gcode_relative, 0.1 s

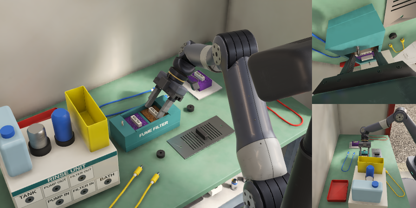R 583 -89 82, 8 67 -74, -99 12 0, 57. Base. Camera -229 624 1037, 57 -50 -65, -67 -75 0

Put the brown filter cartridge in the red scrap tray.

G91 G1 X-0.1 Y0.1 Z-0.7
